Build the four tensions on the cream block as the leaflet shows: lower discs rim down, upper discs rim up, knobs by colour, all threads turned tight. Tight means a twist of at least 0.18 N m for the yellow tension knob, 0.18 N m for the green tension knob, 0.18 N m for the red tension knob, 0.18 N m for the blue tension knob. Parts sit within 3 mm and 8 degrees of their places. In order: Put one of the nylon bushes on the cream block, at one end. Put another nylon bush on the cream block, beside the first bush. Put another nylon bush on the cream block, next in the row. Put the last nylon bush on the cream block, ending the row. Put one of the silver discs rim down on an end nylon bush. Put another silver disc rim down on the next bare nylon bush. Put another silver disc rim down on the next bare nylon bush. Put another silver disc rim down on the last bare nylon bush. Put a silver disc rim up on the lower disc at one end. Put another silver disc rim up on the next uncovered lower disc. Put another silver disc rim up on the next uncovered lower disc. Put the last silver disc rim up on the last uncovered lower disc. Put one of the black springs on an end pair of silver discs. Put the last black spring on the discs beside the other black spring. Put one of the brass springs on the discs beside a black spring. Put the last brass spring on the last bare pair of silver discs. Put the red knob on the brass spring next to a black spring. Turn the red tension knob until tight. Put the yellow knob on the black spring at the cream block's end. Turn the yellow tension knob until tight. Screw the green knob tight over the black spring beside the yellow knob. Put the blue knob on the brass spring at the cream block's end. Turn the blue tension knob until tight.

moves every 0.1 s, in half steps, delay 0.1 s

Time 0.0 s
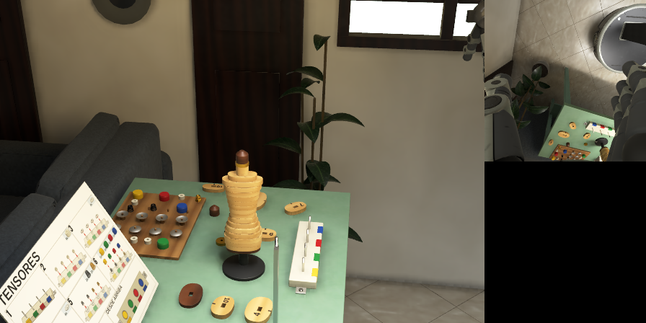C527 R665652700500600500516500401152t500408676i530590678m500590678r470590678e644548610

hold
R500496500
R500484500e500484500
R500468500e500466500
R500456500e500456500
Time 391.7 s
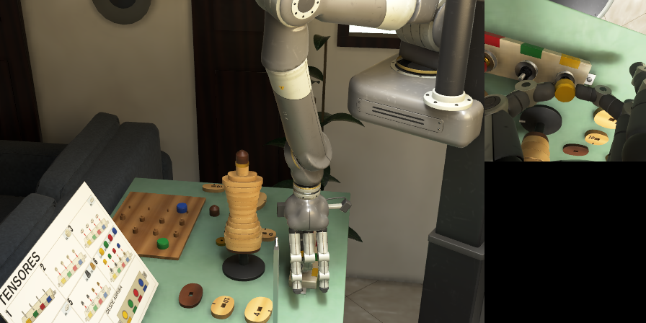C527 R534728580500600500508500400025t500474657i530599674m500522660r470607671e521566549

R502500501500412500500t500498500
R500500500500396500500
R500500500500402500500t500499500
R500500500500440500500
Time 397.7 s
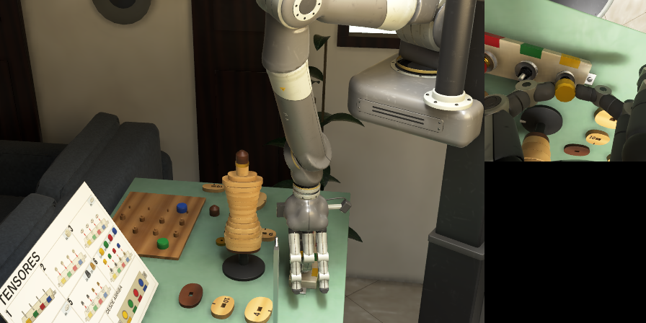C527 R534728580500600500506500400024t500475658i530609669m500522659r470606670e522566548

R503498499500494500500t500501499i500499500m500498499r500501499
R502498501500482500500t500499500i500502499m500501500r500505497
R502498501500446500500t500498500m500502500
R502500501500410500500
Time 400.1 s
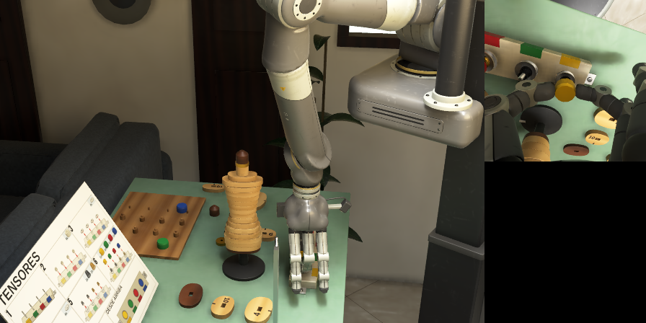C527 R534728580500600500507500400024t500475658i530602673m500523660r470601674e522566548

R500500500500448500500t500498500m500502500
R501500498500412500500t500498500r500503499
R501500498500398500500i500502499e550526433
R502500501500404500500
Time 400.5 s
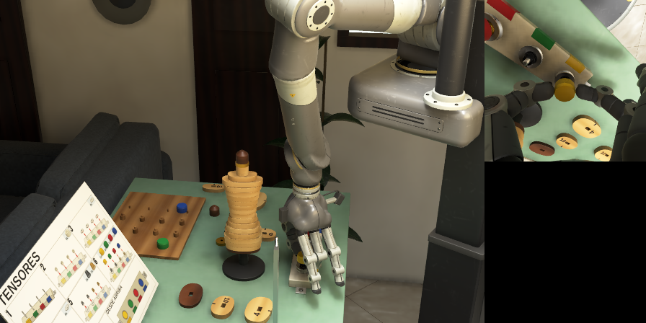C527 R534728580500600500553500415029t500472658i530606671m500525660r470606671e526569541

R500500500500440500500
hold
hold
hold
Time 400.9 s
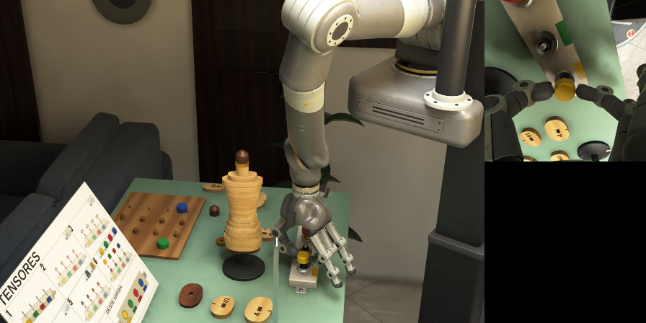C527 R534728580500600500580500440029t500472658i530607670m500525660r470606671e533572533

R502498501502506501500t500504500i500518487m500497500r500519486
R502498501500518500500t500504499i500516488m500496499r500517487
R502500501500552500500t500508497i500508494m500490496r500509493
R501500503500588500500t500510496i500494504m500487494r500495503
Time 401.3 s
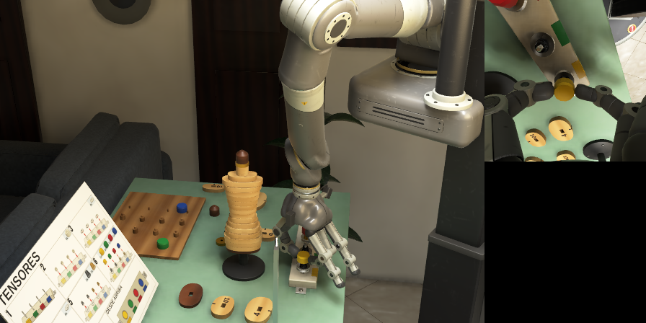C527 R534728580500600500572500431026t500473658i530620661m500523660r470620661e532571534

R502500501500604500500t500509496m500488494r500492506e458480557
R502498501500598500500i500492506m500488495r500492506
R502498501500558500500i500492505m500489495r500492505
R502498501500520500500t500507497i500492505m500490496r500492505
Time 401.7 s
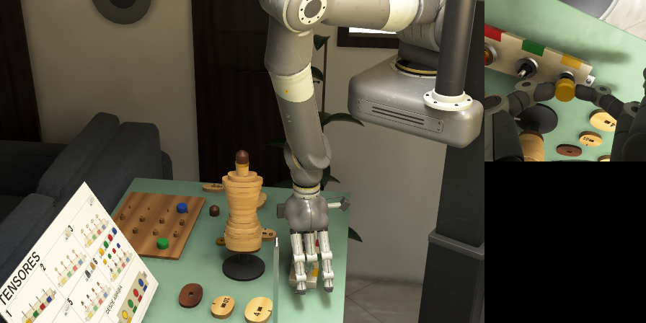C527 R534728580500600500509500400024t500475658i530612667m500522659r470612667e524567546

Rt500506497i500492505m500491496r500492505
Rt500505498i500492505m500492497r500492505
R502500501500496500500t500504499i500495503m500494498r500495503
R502500501500492500500t500501499i500501499m500498499r500501499
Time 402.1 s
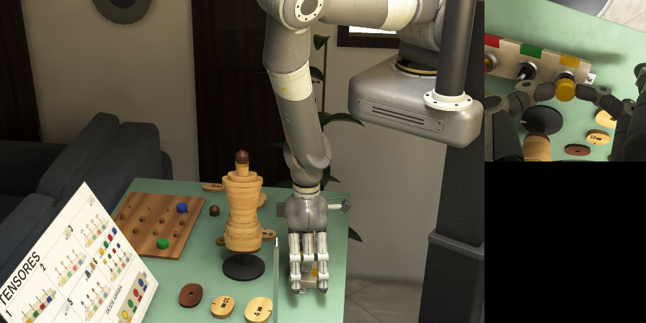C527 R534728580500600500505500400024t500475658i530603673m500523659r470603672e522567547

R502498501500480500500t500499500i500505497m500501500r500505497
R502500501500446500500t500498500m500502500
R500500500500412500500t500498500
R501500498500396500500
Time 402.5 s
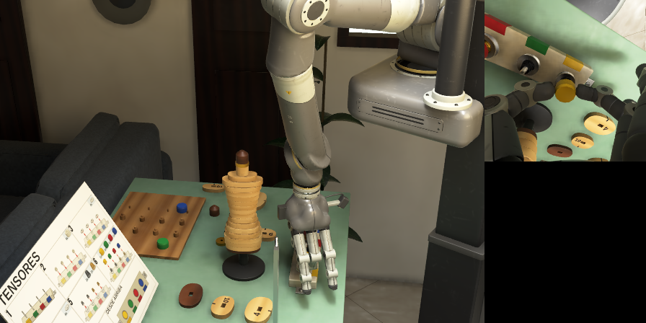C527 R535728580500600500534500406028t500473658i530606670m500525660r470606670e525568544

R501500498500402500500
R498500499499440502500
R500500500499480502500
hold
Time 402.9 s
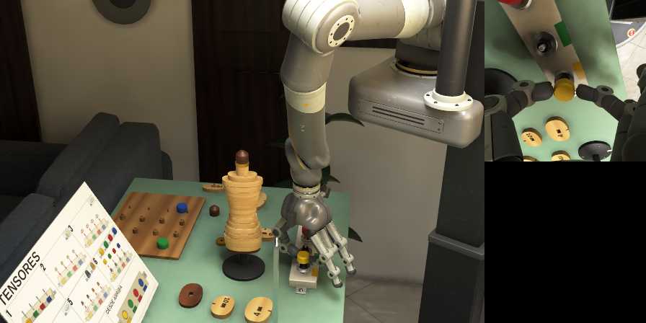C527 R535728580500600500580500440029t500472658i530606670m500525660r470607670e533572533

R500500500
R500500500500502500500t500502499i500518487m500497500r500518487
R500500500500506500500t500504499i500517488m500496499r500516488
R500500500500518500500t500508497i500508494m500490496r500508495
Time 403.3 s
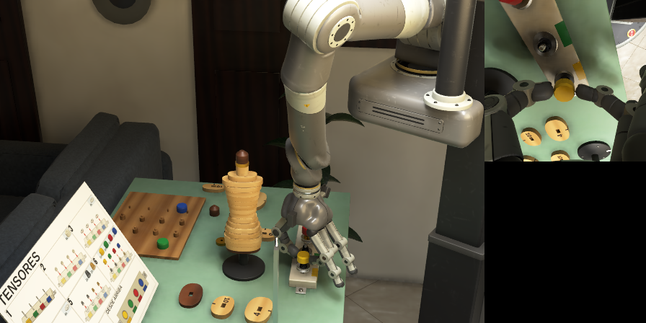C527 R535728580500600500580500439028t500472658i530615665m500524660r470615665e533573533

R500500500500552500500t500511496i500496503m500486493r500495504e478488526
R500500500500588500500i500492506m500488494r500492506
R500498500500604500500i500492506r500491507
R500498500500598500500t500508497i500492505m500489496r500495503
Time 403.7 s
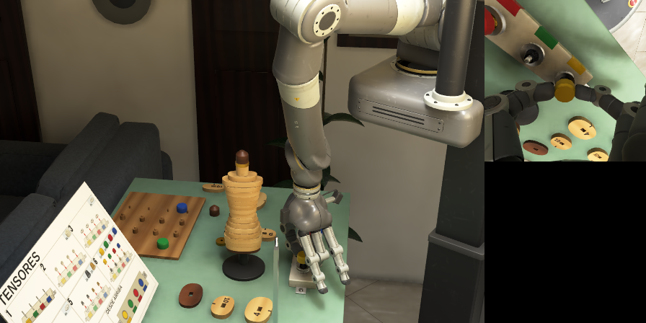C527 R534729580499600500541500409023t500475657i530615665m500522659r470612667e528570539

R500498500500558500500t500507497i500492505m500490496r500498501
R500498500498518499500t500506498i500492505m500492497
Rt500505498i500492505m500493497
Rt500504498i500492505m500494497
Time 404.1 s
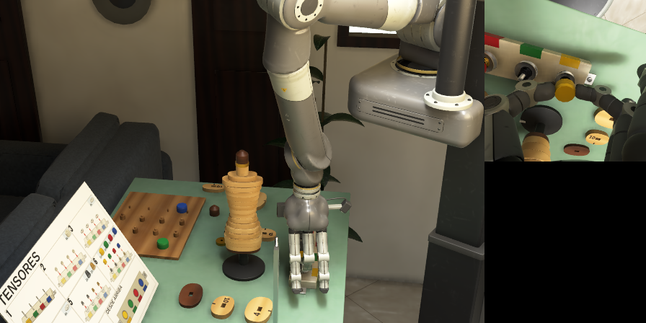C527 R534728580499600500506500400024t500475658i530606671m500522660r470604673e522567547

Rt500503499i500495503m500496499r500504498
R500500500500494500500t500501500i500501499m500498500r500502499
R500500500500482500500t500499500i500505497m500501500r500501500
R500500500500448500500t500498500m500502500
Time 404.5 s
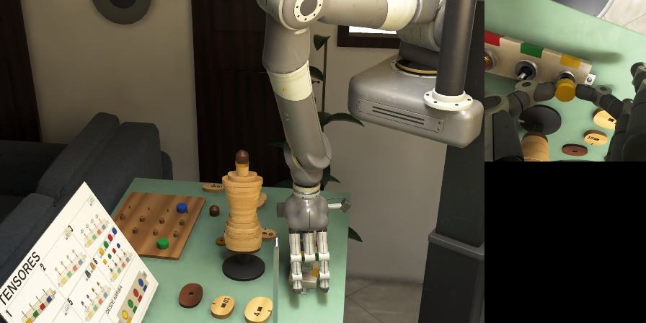C527 R534728580500600500510500400025t500475658i530601674m500523660r470605672e522567548

R500500500500412500500t500498500
R501500498502398501500r500498501e557528425
R500500500502404501500i500503498r500501500
R500500500500440500500
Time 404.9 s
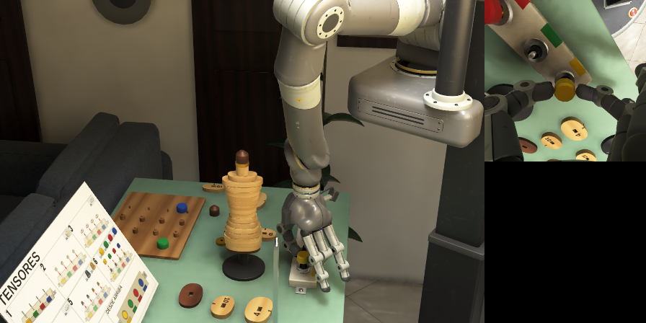C527 R534728580500600500568500427029t500472658i530605671m500525660r470603673e530570537

Rr500501500
R500500500t500500499r500502499
hold
Ri500502499r500503498
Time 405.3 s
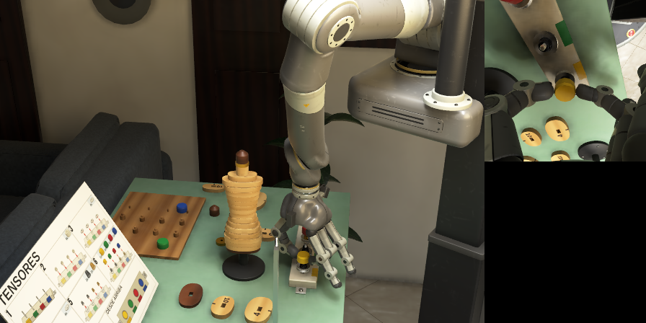C527 R534728580500600500580500440029t500472658i530608670m500525660r470605672e533573533

hold
R502500501500502500500t500502500i500516488m500498499r500519485
R502500501500508500500t500506498i500511492m500491496r500516488
R502500501500534500500t500510496i500502498m500485493r500510492
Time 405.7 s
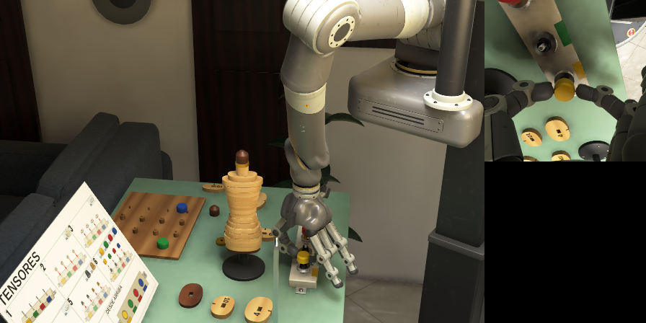C527 R535728580500600500579500438028t500472658i530615664m500524660r470612667e533573533

R500500500500572500500t500512495i500492506m500483492r500498501
R499498502500596500500t500510495i500492506m500486493r500493506
R501498503500604500500t500510496i500492505m500486494r500492506
R502498501500582500500t500508497i500492505m500487495r500492505
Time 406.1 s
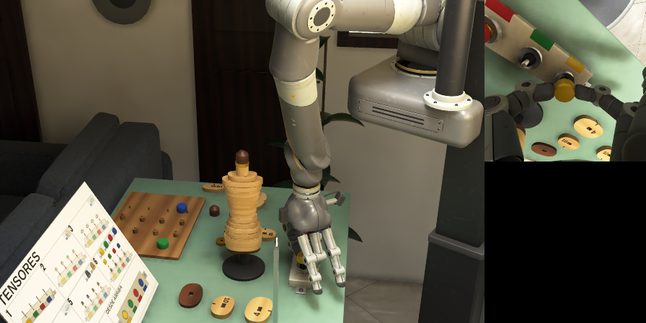C527 R534729580500600500532500405023t500475657i530612667m500521659r470614665e527569541

R502498501500538500500t500507497i500492505m500489495r500492505
Rt500506498i500492505m500490496r500492505
Rt500505498i500492505m500492497r500492505
Rt500504498m500493497r500493504
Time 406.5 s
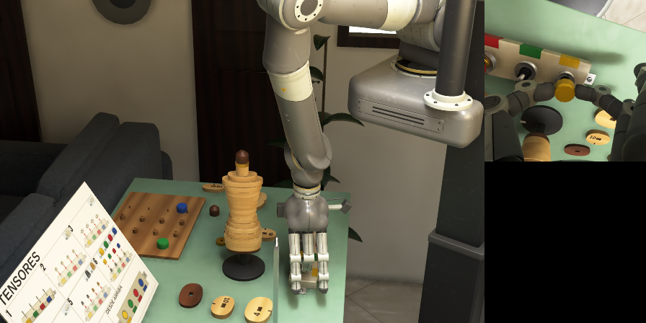C527 R534729580499600500505500400024t500474657i530603673m500522659r470605672e522567548

R502498501500494500500t500502499i500499500m500496499r500499500
R502500501500490500500t500500499i500504497m500499500r500505497e506502489
R502500501500466500500t500499500i500505497m500501500e516508474
R500500500500428500500t500498500m500502500r500504498
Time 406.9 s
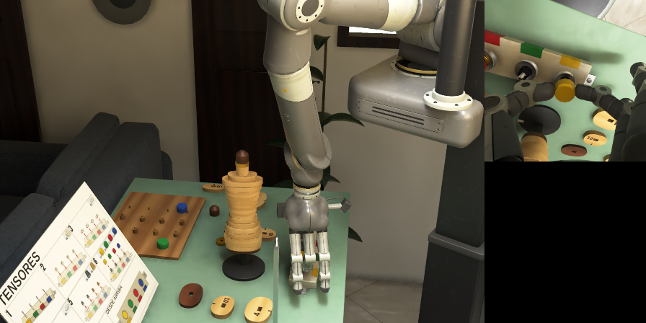C527 R535729580500600500512500401026t500474657i530601673m500523660r470603672e523567547

R500500500500402500500m500501499
R500500500500394500500
R498498499500420500500t500499500e547526445
R500500500499464502500
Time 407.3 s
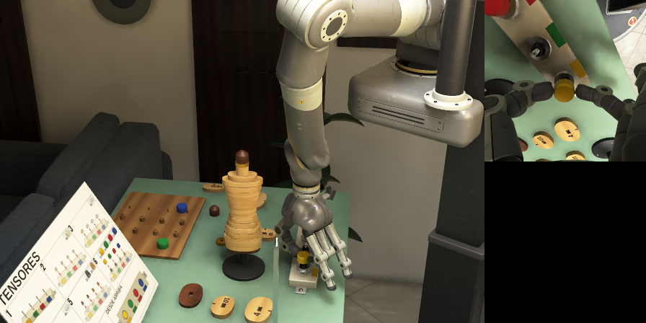C527 R535728580500600500574500433028t500472658i530604672m500524659r470606671e531571536

R500500500499492502500
hold
hold
R500500500500506500500t500503500i500520485m500498500r500518486
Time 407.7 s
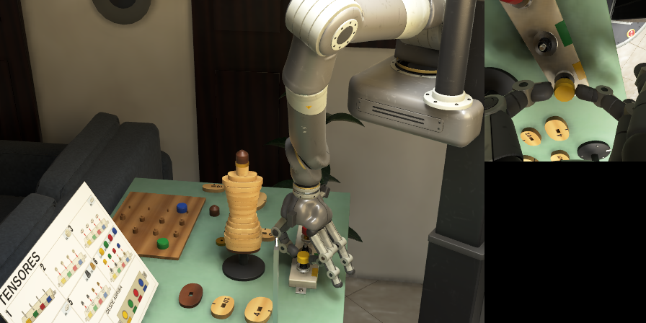C527 R534728580500600500580500440029t500471657i530604672m500524659r470606671e534573531

R500500500500518500500t500508497i500515490m500490496r500513491
R499500502500554500500t500512495i500506496m500483492r500504497
R500500500500588500500t500512494i500492505m500482491r500492506
R500500500500602500500t500511496i500492506m500484493r500492506
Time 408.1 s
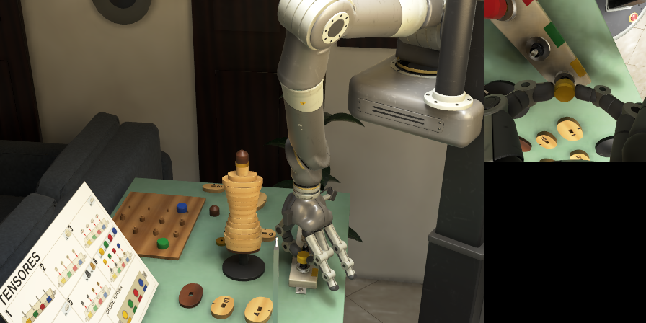C527 R534729580500600500559500419024t500474657i530616664m500522659r470616664e531572535

R500498500500598500500t500510497i500492505m500486494r500492505
R500498500501560498500t500508497i500492505m500487495r500492505
Rt500507497i500492505m500488495r500492505
Rt500505498i500492505m500490496r500492505
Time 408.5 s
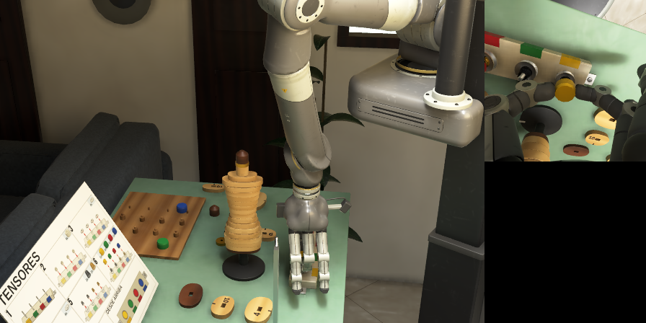C527 R534729580500600501506501400023t500475657i530606671m500522659r470606671e523567547

Rt500504498i500491504m500492497r500494503
Rt500503499i500495502m500494498r500498501
R500500500500494500500t500501499i500502499m500498499r500502499
R500500500500484500500t500499500i500506497m500501500r500504498
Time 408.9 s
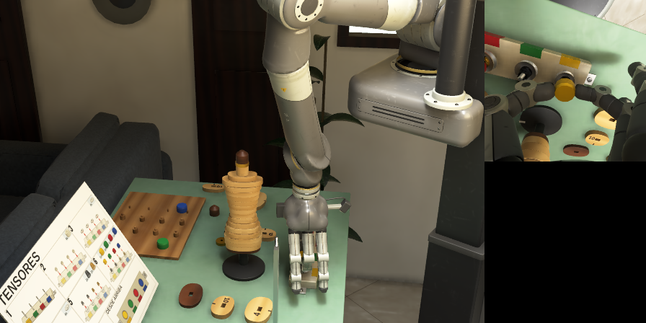C527 R534728580500600500507500400024t500474657i530597675m500522659r470600674e522567547

R500500500500448500500t500498500m500502500
R499500502500412500500
R502500501500398500500e553530430
R502500501499402502500i500501500
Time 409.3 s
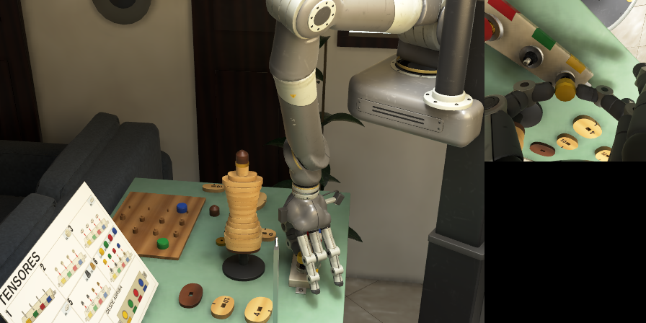C527 R534728580500600500552500415028t500473657i530603672m500525660r470603673e527569541

R500500500499440502500
R500500500500482500500
hold
hold
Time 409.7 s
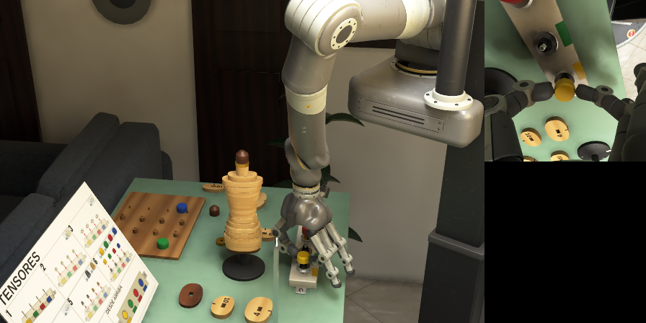C527 R534728580500600500580500440029t500472657i530604672m500524660r470603673e534573532

R500500500500506500500t500504500i500521485m500498500r500522484
R500500500500518500500t500505499i500518487m500493498r500519486
R500500500500552500500t500509496i500509494m500486494r500509493
R500500500500588500500t500511495i500496503m500482491r500496503
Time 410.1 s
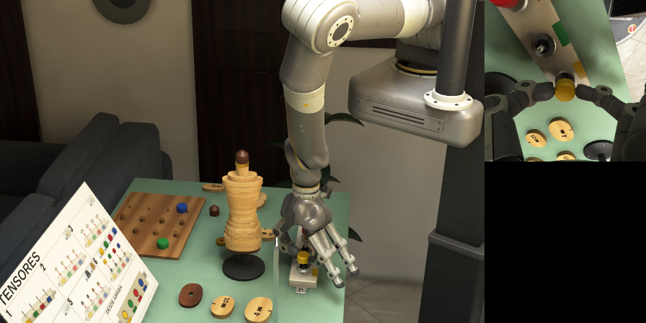C527 R534729580500600500572500431025t500474657i530619662m500523659r470620661e533572533

R500500500500604500500i500492506m500485492r500492506
R500498500500598500500t500510496i500492506m500486493r500492505
R500498500500558500500t500508497i500492505m500487495r500492505
R502498501500518500500i500492505m500489495r500492505
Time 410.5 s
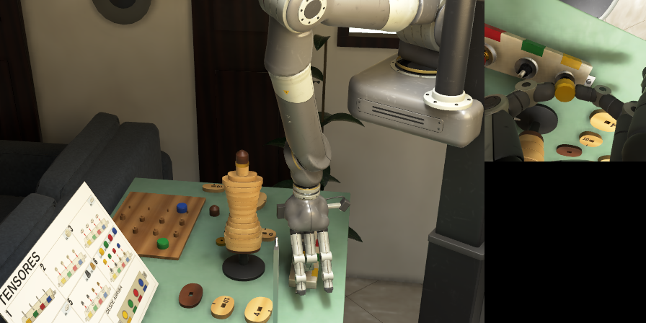C527 R534729580500600500509500400023t500475657i530612668m500522659r470611667e524567545

Rt500506498i500493504m500490496r500492505
Ri500492504m500491497r500492505
Rt500504499i500495503m500494498r500495503
R500500500500494500500t500501499i500501500m500498499r500501499
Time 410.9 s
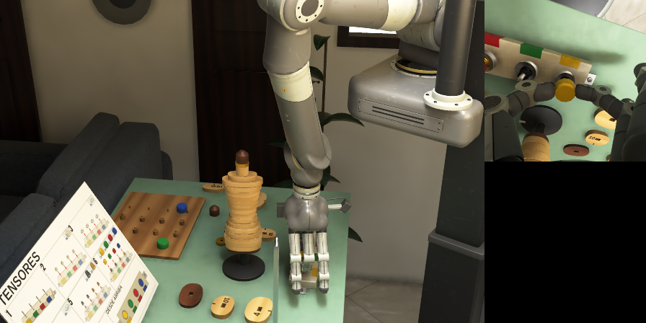C527 R534729580500600500506500400024t500475657i530602673m500522660r470602673e523567547

R500500500500484500500t500499500i500505497m500500499r500505497
R500500500500448500500t500498500m500502500e523510466
R500500500500412500500t500498500
R502500501500396500500e554528428
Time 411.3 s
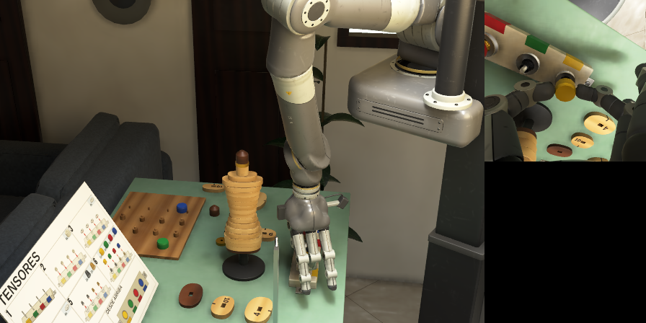C527 R534729580500600500535500406028t500473658i530605671m500524660r470605671e525568544

R500500500500402500500
R500500500500442500500
R500500500499482502500
hold
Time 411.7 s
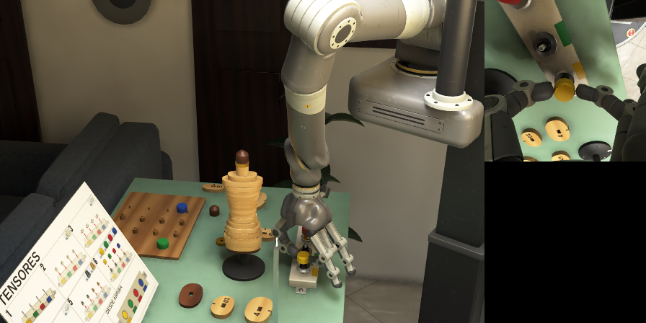C527 R534728580500600500580500440029t500472658i530606670m500525660r470606671e534573532

R500500500
Rt500504500i500518487m500497500r500519486
R500500500500506500500t500504499i500517488m500496498r500517488
R500500500500518500500t500507498i500509494m500491496r500509494
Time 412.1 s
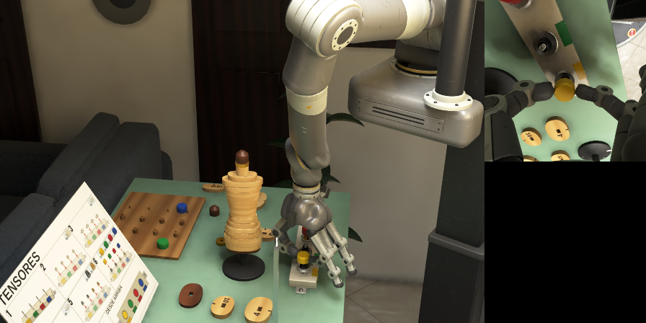C527 R534729580500600500579500439027t500473658i530614665m500524660r470614665e534573531

R500500500500552500500t500510496i500494504m500486493r500492506
R500500500500588500500t500509496i500492506m500487494r500492506
R500500500500604500500i500492506r500492506
R500498500500598500500t500508497i500492505m500488495r500492505e460478558
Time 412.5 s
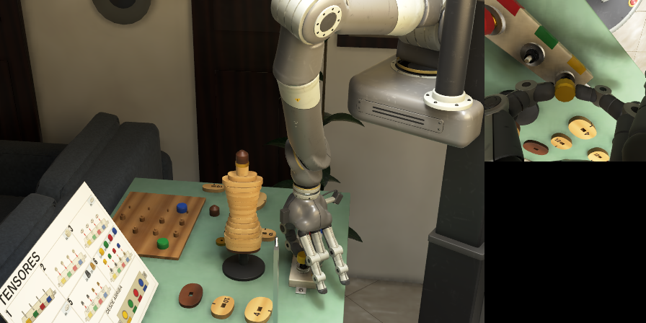C527 R534729580499600500541500409024t500475657i530614665m500522659r470613666e529570538

R500498500499558497500i500492505m500489496r500492505
R502500501499518497500t500506497i500492505m500490496r500492505
R500498500500502500500t500506498i500492505m500491497r500492505
Rt500505498i500492505m500492497r500492504
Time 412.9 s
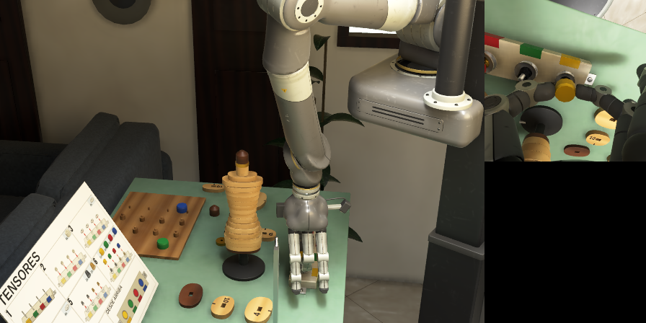C527 R534729580500600500505500400024t500475657i530606671m500523659r470605671e523567547

Rt500504498i500493503m500493497
Rt500503498i500497501m500495498r500498501
R500500500500494500500t500501499i500502499m500498499r500503499
R502500501500482500500t500499500i500505498m500501500r500504498
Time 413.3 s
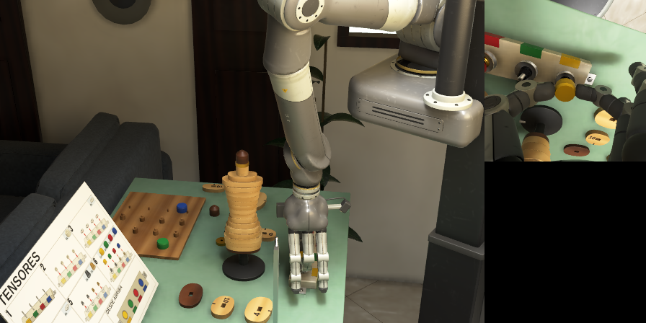C527 R534729580500600500506500400025t500475658i530598675m500523660r470599675e523567547

R500500500500448500500t500498500m500502500
R500500500500412500500
R503500499500396500500e553528430
R503500499500402500500
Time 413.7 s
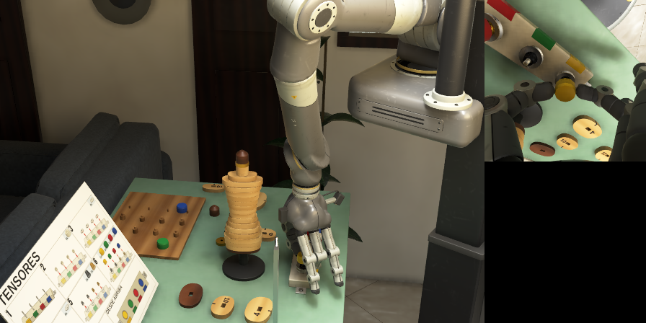C527 R534729580500600500553500415028t500473658i530603673m500525660r470602673e527569540

R500500500500442500500
R498500499499482502500
hold
hold
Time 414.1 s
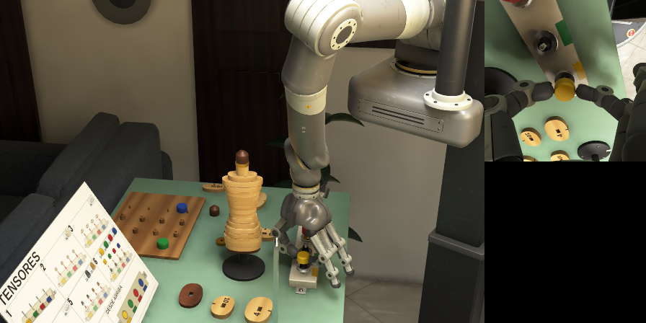C527 R534729580500600500580500440029t500472658i530603673m500525660r470602673e534573532

R502500501502506501500t500502500i500522484m500497500r500523484
R501500503500518500500t500504499i500520485m500496499r500521485
R502500501500554500500t500508497i500511492m500491496r500512492
R502500501500588500500t500510496i500496503m500487494r500496503
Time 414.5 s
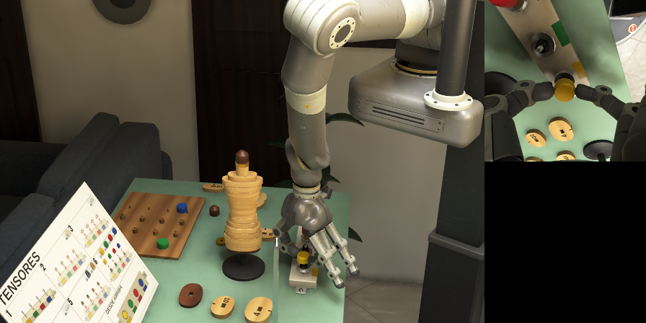C527 R535729580500600500572500431026t500473658i530620661m500523660r470620661e534573532

R500500500500602500500i500492506r500492506e456476558
R500498500500598500500i500492506r500492506
R500498500500560500500i500492505r500492505
Rt500507497i500492505m500490495r500492505
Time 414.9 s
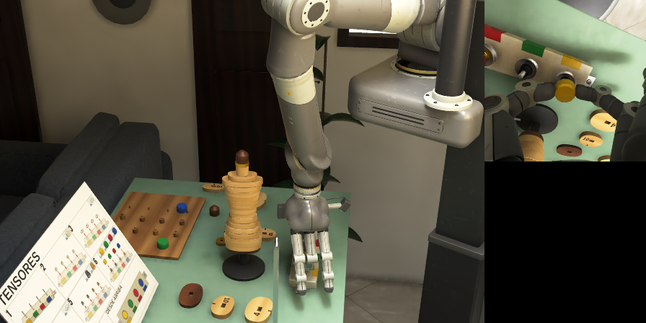C527 R535729580499600500509501400024t500475658i530612667m500522659r470612667e525568544

Rt500505498i500492505m500492497r500492505
Rt500503499i500492505m500496499r500492505
Rt500502499i500495503m500498499r500495503
R500498500500494500500t500501500i500501499m500499500r500501499
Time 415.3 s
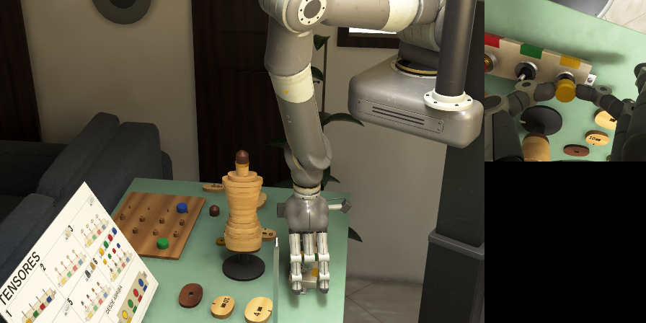C527 R535729580500600500506500400025t500475658i530603673m500523660r470603673e523567546

R500500500500482500500t500499500i500505497m500500499r500505497
R500500500500448500500t500498500m500501500
R500500500500412500500
R502500501500398500500
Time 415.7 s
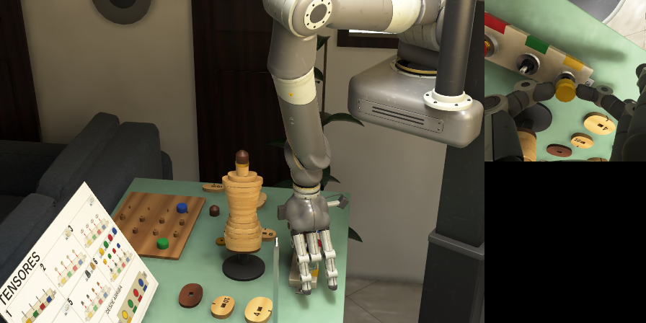C527 R534729580500600500535500406028t500473658i530606670m500525660r470607670e525568543

R500500500500404500500e553530436
R500500500500440500500
hold
Rt500500499
